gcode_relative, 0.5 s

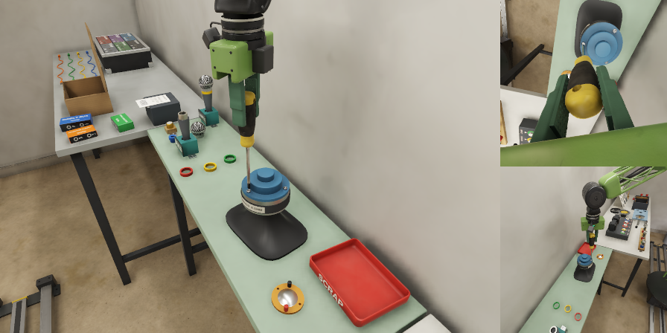R 959 -80 285, 0 0 -100, 99 -15 0, 33. Base. Camera 504 -286 530, 75 33 -57, 39 -92 -2

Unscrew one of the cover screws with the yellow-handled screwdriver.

G91 G1 X0.1 Y-1.2 Z0.4 A0.0 B0.0 C-43.0 S0.0
